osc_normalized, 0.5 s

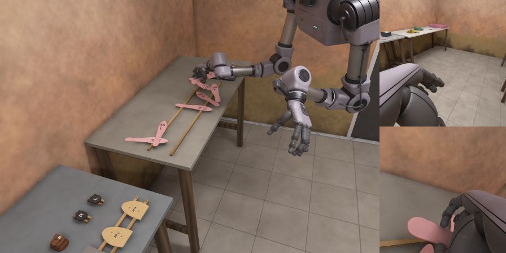R 495 -369 923, 21 -18 -96, 37 -89 25, 14, tips 16 26 108, 23 65 109, 5 43 68, -12 41 60, -27 39 54. L 328 399 1053, 58 21 -79, 27 -96 -5, 96, tips 15 12 123, 26 -105 124, 5 -106 125, -16 -106 122, -40 -102 103. Base. Camera 653 1047 1628, -4 -81 -58, -99 11 -9

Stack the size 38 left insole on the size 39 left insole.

[-0.095, -0.118, 0.314, -0.228, -0.374, 0.360, 0.79, 0.000, 0.000, 0.000, 0.000, 0.000, 0.000, 0.000, 0.000, 0.000, 0.000, 0.000, 0.000, 0.000, 0.000, 0.000, 0.000, 0.000, 0.000, 0.000, 0.000, 0.000, -1.00, 0.000, 0.000, 0.000, 0.000, 0.000, 0.000, 0.000, 0.000, 0.000, 0.000, 0.000, 0.000, 0.000, 0.000, 0.000, 0.000, 0.000, 0.000]
